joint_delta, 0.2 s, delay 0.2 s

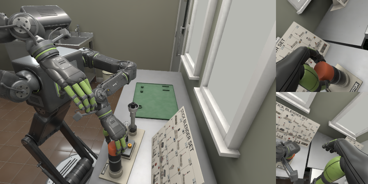R joints 2 137 28 116 120 -62 44, 388 -244 444, 0 0 -100, 100 0 0, 96, tips 15 -12 123, 21 106 124, 4 106 125, -13 107 122, -28 104 102. L joints 88 -3 -90 90 50 -81 79, 456 -160 178, 3 -1 -100, -95 30 -3, 42, tips 13 -16 124, 24 -73 125, 7 -73 124, -10 -43 56, -22 -42 51. Torso joints 444. Base. Camera 709 -552 721, -32 80 -51, 92 39 3

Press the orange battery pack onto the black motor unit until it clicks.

R499500500497501499498500 L493497494498502499499485t505462489i498518496m499518495r500500500l500500500 B500500500
